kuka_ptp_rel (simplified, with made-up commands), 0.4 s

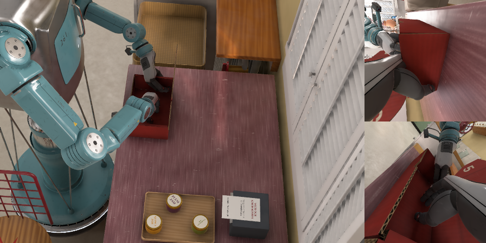R joints 51 28 -93 91 51 -26 -16, 382 -2 790, 18 8 -98, 11 99 10, 28, tips 15 26 124, 21 69 125, 4 68 125. L joints -5 19 -19 101 53 -36 -104, 414 129 797, 72 -1 -70, -2 100 -4, 5, tips 19 -38 124, 21 -58 124, 4 -59 123. Torso joints 380. Base. Camera 513 -1057 2224, -1 59 -81, 99 11 6

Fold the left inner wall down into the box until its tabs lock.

R: PTP_REL {A1 0.10, A2 -0.11, A3 -0.04, A4 -0.12, A5 0.17, A6 -0.03, A7 -0.06}
R: GRIP(30.1)
L: PTP_REL {A1 0.29, A2 -0.14, A3 -0.20, A4 -1.35, A5 1.45, A6 0.60, A7 -1.68}
L: GRIP(0.0)
L: SET_thumb({thumb_x 1.0, thumb_y 1.0, thumb_z 0.7})
